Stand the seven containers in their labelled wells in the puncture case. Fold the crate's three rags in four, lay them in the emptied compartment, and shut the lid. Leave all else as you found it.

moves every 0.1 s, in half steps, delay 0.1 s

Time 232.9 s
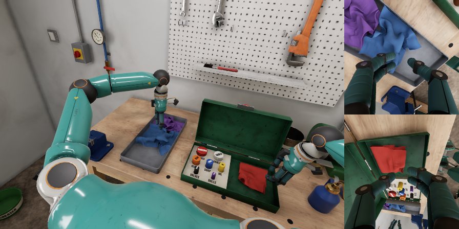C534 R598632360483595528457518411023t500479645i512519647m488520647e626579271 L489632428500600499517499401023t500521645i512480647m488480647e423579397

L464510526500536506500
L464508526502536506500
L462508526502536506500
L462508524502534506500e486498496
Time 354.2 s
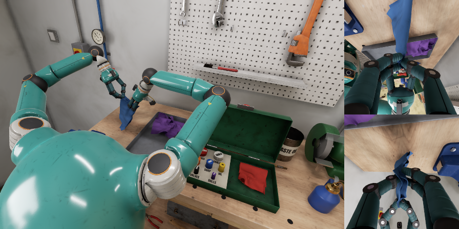C534 R455623452461586533456514411000t500494643i512507645m488507645e543578394 L438613461550585484551486585000t500506643i512494645m488495645e350593436

R502450496500504478500e462446498 L494470496506484494500e486488490
R502450496498506478500 L496472494504484494500e480480484
R504454494498506478500 L498476492504482496500e480482484
R506452492500504480500 L500468490506484496500e484484486
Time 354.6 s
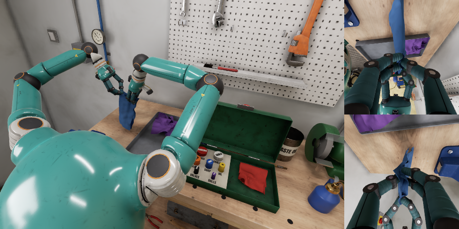C534 R456612451477591533456520413000t500494643i512507645m488508645e535567394 L437607460555583493539481590000t500506643i512494645m488495645e346590433

R510452490500504482500 L504468488504486496500e490486490
R514454488498504482500 L508468486504486496500e494484492
R516456486498504482500 L510470484504488496500e498482494
R520458484500504484500 L516472484504488496500t500485492
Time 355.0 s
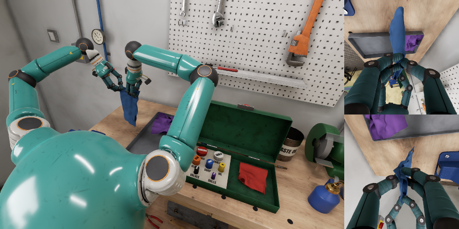C534 R458601449491594533457526414000t500494643i512507645m488508645e528558392 L438599457558582503528477593000t500506643i512494645m488494645e343586430

R524462480500502484500 L520474482504488498500i500512494
R532468480500502488500 L528478478502490500500
R538476478500502494500 L534484478502494500500
R544486478 L538490478i500513494
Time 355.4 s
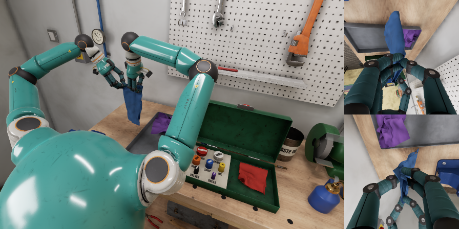C534 R464594444501594533458530415000t500494643i512507645m488508645e527553389 L444594453559580509520474594000t500506643i512494645m488494645e345583431

R548494478500500498500e542496474 L540494478
R548496476e544496470 L542498478
R546496476 L542500478t500484491m500512494
R548500476 L542502478
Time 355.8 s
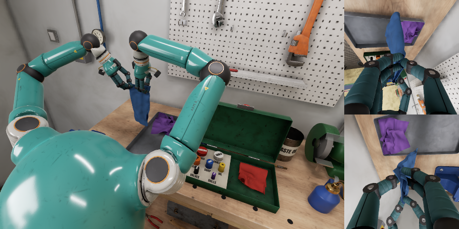C534 R473592439502594533458531415000t500494643i512507645m488508645e535552384 L453592447559580510520474594000t500506643i512494645m488494645e352580434

R548498476 L542500480
R548500478 L544500480
R548500478 L544500480
R548500478e540506466 L542502480
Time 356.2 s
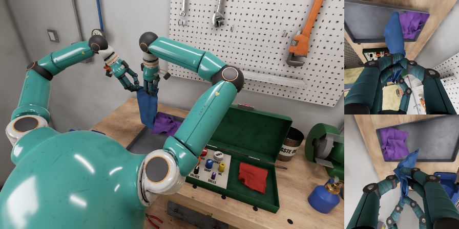C534 R483592434502594533458531414000t500494643i512507645m488508645e544554378 L463592443559580510520474595000t500506643i512494645m488494645e361578437

R548500478e538506464 L542502480
R548500478e538508464 L544502480
R548502478 L544502480
R548500478 L544500482
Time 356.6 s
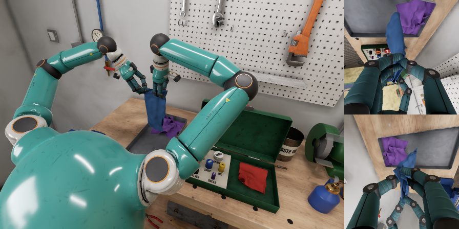C534 R493591430502594533458531415000t500494643i512507645m488508645e552555371 L473592438559580510520474595000t500506643i512494645m488494645e370576439

R548502480 L544502482
R548502480 L544502482
R546502480 L542502482
R540502482 L534502484
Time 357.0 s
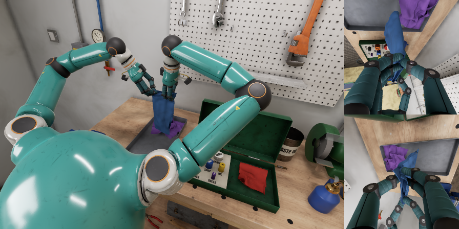C534 R503592425502594533458531414000t500494643i512507645m488508645e559558364 L483591433559580510520474595000t500506643i512494645m488494645e380574440

R532502486 L526504490
R520500492 L518502494
R514500496 L510502496
hold
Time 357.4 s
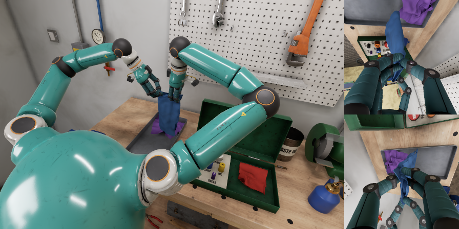C534 R508592423502594533458531414000t500494643i512507645m488508645e563560359 L488591431559580510520474595000t500506643i512494645m488494645e386573440

hold
R502500498
hold
hold
hold
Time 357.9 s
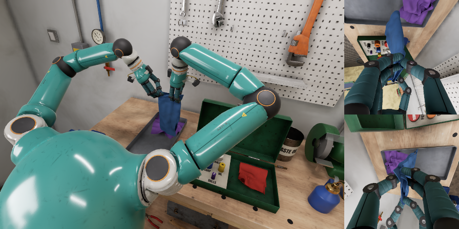C534 R509592422502594533458530414000t500494643i512507645m488508645e563560358 L489591431559580510520474595000t500506643i512494645m488494645e387573440

hold
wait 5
B498497500
B496492500
B494486500
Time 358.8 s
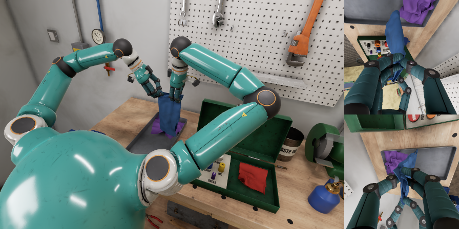C534 R509592422502595533458530414000t500494643i512507645m488508645e563560358 L489591430559580509520474595000t500506643i512494645m488494645e387573439

B492482500
B490478500
B488474500
B487471500
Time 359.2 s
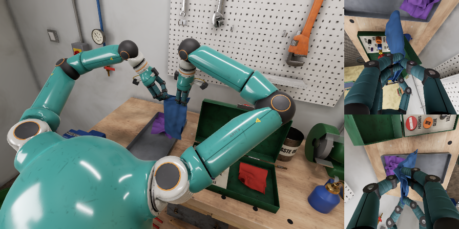C534 R516592416502595533458530414000t500494643i512507645m488508645e570560352 L496591424559580509520474595000t500506643i512494645m488494645e393573434

B486469499
B485467499
B483465500
B483464500
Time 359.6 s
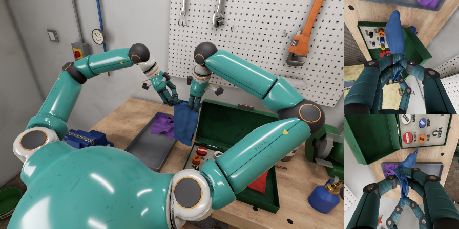C534 R528592405502595533458530414000t500494643i512507645m488508645e581560342 L508591413559580509520474595000t500506643i512494645m488494645e405573424

B483463500
B484464500
R502502502 L498504504 B484465500
B485466499
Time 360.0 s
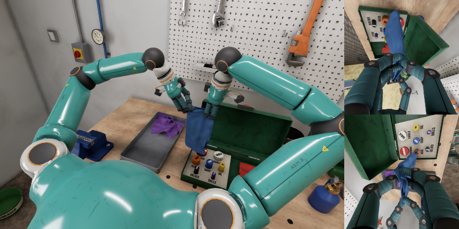C534 R542592393502594533458530414000t500494643i512507645m488508645e594560330 L522591401559580509520474595000t500506643i512494645m488494645e418573412

B485469499
B486472500
B488475500
B490478500
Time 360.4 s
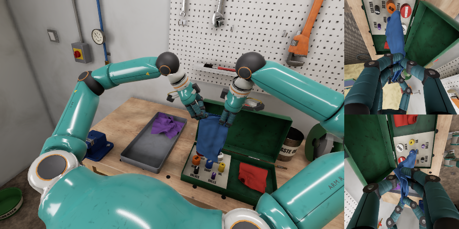C534 R553592383502594533458531414000t500494643i512507645m488508645e606560320 L533591391559580509520474595000t500506643i512494645m488494645e430573402

B492482500
B494486500
B497491500
hold
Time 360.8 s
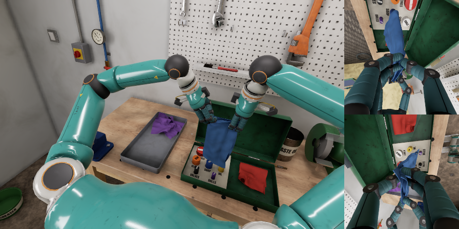C534 R559592377502594533458531415000t500494643i512507645m488508645e613560314 L539591386559580509520474594000t500506643i512494645m488494645e436573396

hold
hold
hold
hold
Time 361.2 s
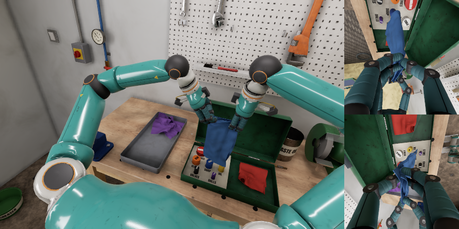C534 R559592378502595533458530414000t500494643i512507645m488508645e613560313 L539591386559580509520474595000t500506643i512494645m488494645e437573396

hold
hold
hold
R500500500500500500500 L500500500500500500500
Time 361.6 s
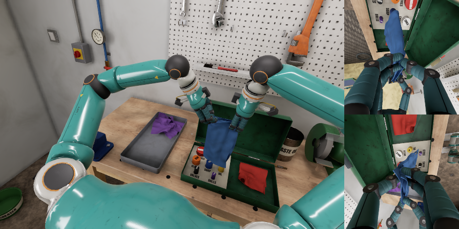C534 R559592378502594533458530414000t500494643i512507645m488508645e613560313 L539591386559580509520474595000t500506643i512494645m488494645e437573396

hold
hold
hold
hold
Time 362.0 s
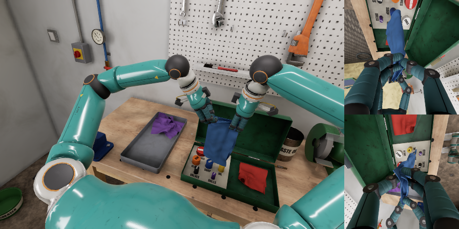C534 R559592378502595533458530414000t500494643i512507645m488508645e613560313 L539591386560580509520474595000t500506643i512494645m488494645e437573396

R504500498 L502500500
R508500496 L506500496
R514500494 L514500494498502502500
R522500490498500500500 L522500492496502504500
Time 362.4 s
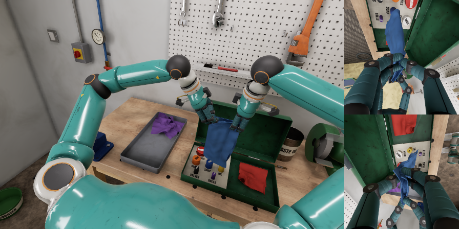C534 R560592377502594533458531414000t500494643i512507645m488508645e614561313 L540591385559580509520474595000t500506643i512494645m488494645e438572395

R530498488 L530500488496502504500
R534498486 L534500484496504504500
R536498484498500502500 L538500482494504504500
R538498482 L540498482494504504500
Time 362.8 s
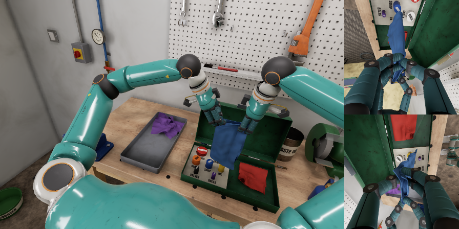C534 R567592374502595532458529414000t500494643i512507645m488508645e616563308 L547591382557582504523479595000t500506643i512494645m488494645e445572395

R540498482498500500500 L540500482494504504500
R538500482 L538500482494504504500
R538500484498500500500 L538500482496504506500
R538500482498498502500 L538500482496504506500
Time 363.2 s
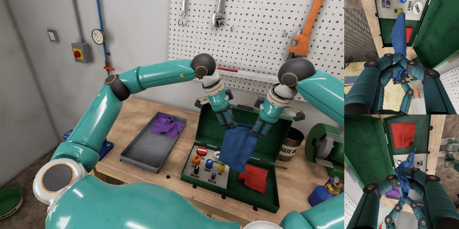C534 R575592370501595530458528414000t500494643i512507645m488508645e620566302 L556591378554584499527484595000t500506643i512494645m488494645e456571393

R538502480 L540502480494504504500
R538504480498500500500 L540502480494504504500
R538502480496500500500 L538502480494504504500
R538502480 L538502482494504504500
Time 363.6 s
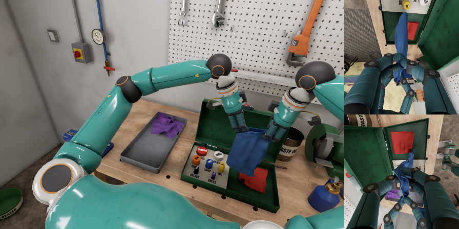C534 R584592366500596529458526413000t500494643i512507645m488508645e623569295 L564591373550586493531490595000t500506643i512494645m488494645e466570389

R538506478498500500500 L538504482494504504500
R538508478498500500500 L536508480494504504500
R534514480498500500500 L534514480494504504500
R528522482498500500500 L530522482494504504500
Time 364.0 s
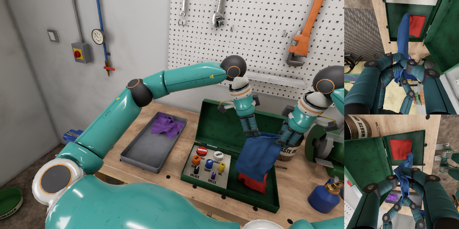C534 R592593361499596527458525412000t500494643i512507645m488508645e624572288 L572593369547587487534495594000t500506643i512494645m488494645e476570385

R520532486 L520530486
R512534490 L510536490496502502500
R504532494 L504532494
R502526496 L504526496
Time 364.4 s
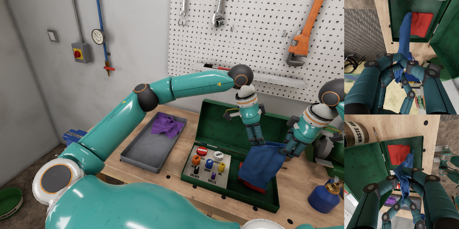C534 R596600358499596527458524412000t500494643i512507645m488508645e625574281 L576600366545588483537500593000t500506643i512494645m488494645e481574383

R502516496 L502518498
R502510498 L500512498498500500500
L500504500
hold
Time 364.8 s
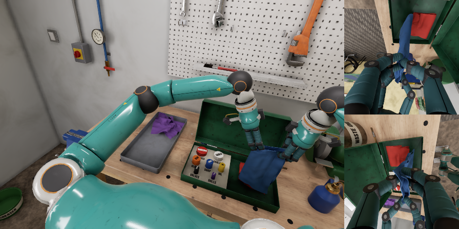C534 R596604358499596527458524412000t500494643i512507645m488508645e626576279 L577603365545588482537500593000t500506643i512494645m488494645e481576384

hold
hold
hold
hold
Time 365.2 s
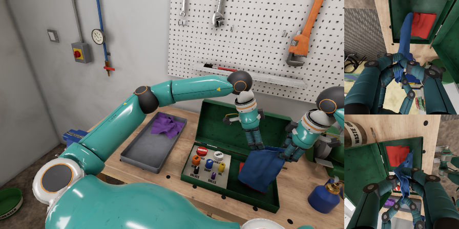C534 R596604358499596527458524412000t500494643i512507645m488508645e626576279 L577603365545587482537500593000t500506643i512494645m488494645e481576384

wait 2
R500502498500498500500 L498502498
R500504498500494500500 L498504496500496500500
R498506500500490500500 L496506494500490500500
R498508500500486500500 L494508490500486500500
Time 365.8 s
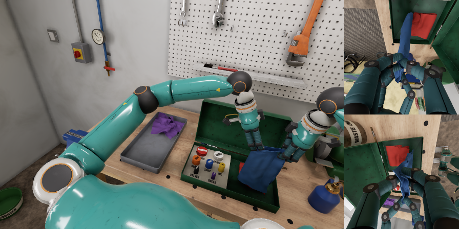C534 R596604358499596527460524411000t500494643i512507645m488508645e626576279 L577603365545587483536500593000t500506643i512494645m488494645e480576384

R498510500500482500500 L492512484500480500500
R498512500500478502500 L492514482500476500500
R498516500500474500500 L492514482500474502500
R498516500500472500500 L492516484498474502500
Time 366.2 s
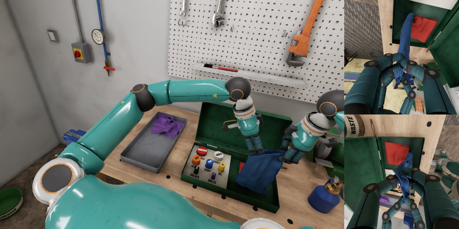C534 R595607358495596526473524407000t500494643i512507645m488508645e626576278 L575606362547587490521500598000t500506643i512494645m488494645e478575385

R498518502500478500500 L494520486498480500500
R500522506500488500500 L496522494500488500500
R502522510 L500522502500494500500
R504522512500498500500 L504522510
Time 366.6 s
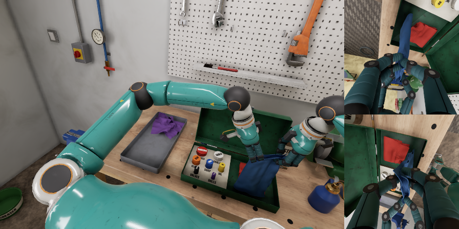C534 R595611358491596525488524404000t500494643i512507645m488508645e626577277 L574610360548588497506500600000t500506643i512494645m488495645e477573385

R506518514498500500500 L506518516502502502500
R508514516498504502500 L506516520
R508514518498506502500 L508514520502504500500
R508514518498504502500 L508514520502504500500
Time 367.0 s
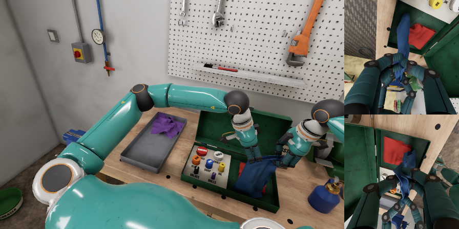C534 R596615362490597524487523403000t500494643i512507645m488508645e626578279 L575614363547588497506500600000t500506643i512494645m488495645e478576386

R508512518498504502500 L508512522502504502500
R508512516498506500500 L508512520504504502500
R506512516498506500500e498494512 L506514520
R506512516500504502500 L506514520502504500500
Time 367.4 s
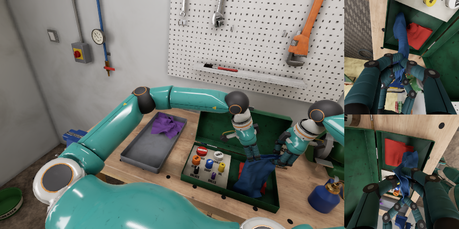C534 R598618365490597523483521404000t500494643i512507645m488508645e627578282 L577617367547588497509498600000t500506643i512494645m488495645e479578386

R506512516500506502500 L508514522504506500500
R508514516500508500500 L508514520504506500500
R508514516500506500500 L508514520504504500500
R508514516500506500500 L508514520504504500500
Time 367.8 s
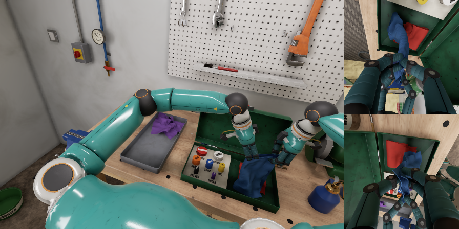C534 R599621369491597523479520404000t500494643i512507645m488508645e626577285 L579620372547588498513496599000t500506643i512494645m488494645e480581386

R506514514500508502500 L508514520504506500500
R506514514500508502500 L508516520504506500500
R508514514502506500500 L508514520504504500500
R508514516502506500500 L506514520504504500500
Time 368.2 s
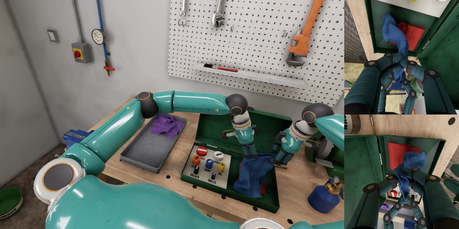C534 R601624372491597523474520406000t500494643i512507645m488508645e626578287 L581623376546589498517493598000t500506643i512494645m488494645e481583386

R506514514500508500500 L508514520504504500500
R506514514500508500500 L508516520504506500500
R506516514500506502500 L508516520504506500500
R506516514502506502500 L508516518504504500500
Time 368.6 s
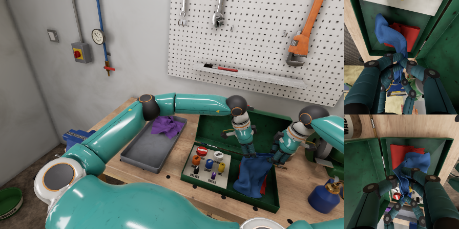C534 R602627376492597524468520407000t500494643i512507645m488508645e627578290 L583627381546589499521490597000t500506643i512494645m488494645e482586386

R508514516502506500500 L506516518506502500500
R508516516502506500500 L506516518506502500500
R506518514502506500500 L508516518504502500500
R506516514502504500500 L508516518504502500500
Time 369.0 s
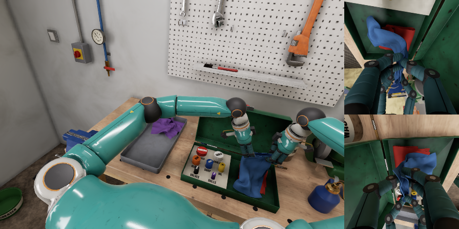C534 R604631379493596525464521409000t500494643i512507645m488508645e627579292 L584630385546589501523487596000t500506643i512494645m488494645e483588386

R506516514502504500500 L508516518506504498500
R506516514502506500500 L506516518
R506516514502506500500 L506516518504502500500
R506514514502504500500 L508516516506502500500
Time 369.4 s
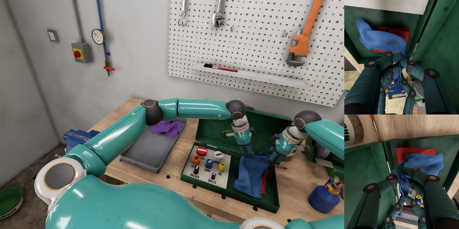C534 R605635382494596527461522411000t500494643i512507645m488508645e627580294 L586634389547588503525484595000t500506643i512494645m488494645e484590386

R506512510502504500500 L506514512504502500500
R504510508502504500500 L504510512502502500500
R502506506 L502506508
R502504504 L502504504502500500500
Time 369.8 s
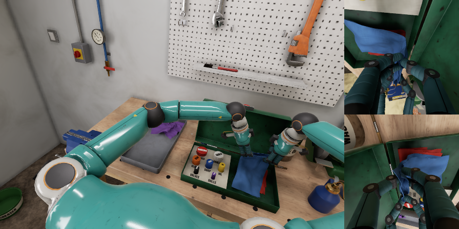C534 R606637385495596528458523412000t500494643i512507645m488508645e627580295 L587637392547588504527481594000t500506643i512494645m488494645e486592385

hold
R500500500
hold
hold
R498500498 L498500500
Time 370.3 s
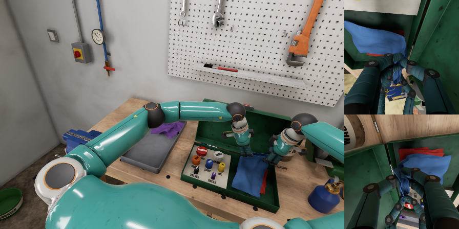C534 R607638385495596528458524413000t500494643i512507645m488508645e627581296 L588637392547588505527480594000t500506643i512494645m488494645e486592385

R498500496 L498502496502500500500
R496502492502502500500 L496504492
R494504488504502500500 L492504488502498498500
R492506484504500500500 L490506486504498498500
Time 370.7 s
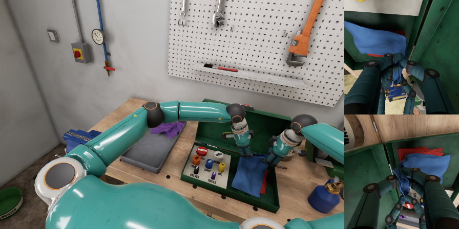C534 R606639384495595529457525413000t500494643i512507645m488508645e627581295 L587638391548588506527479594000t500506643i512494645m488494645e485592385

R488506482504500500500 L490508482506498500500
R488508480504500500500 L488508480506498500500
R488508478504500502500 L488508478504498500500
R488510480504502502500 L488510478504498500500
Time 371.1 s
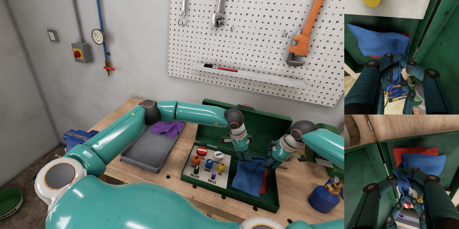C534 R603640380495594532457527414000t500494643i512507645m488508645e627581290 L585640388548587511525475594000t500506643i512494645m488494645e483591387

R490510480504502500500 L488512480504498500500
R488512480506500500500 L488512480504498500500
R488512480506500502500 L488512480504498500500
R488512480504500502500 L488512480504498502500
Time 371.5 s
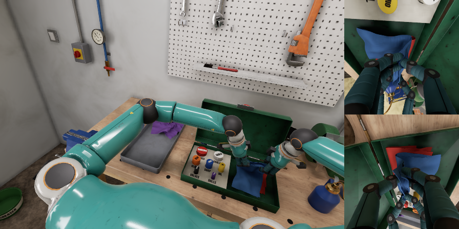C534 R601643376495593536456531416000t500494643i512507645m488508645e628581285 L582642383548586514523472593000t500506643i512494645m488494645e481590388

R490512480504502500500 L488512482504498502500
R490514482506502500500 L488514482504498500500
R490514482506500502500 L488514482504498500500
R488514480504500502500 L488514480504498500500e500490498
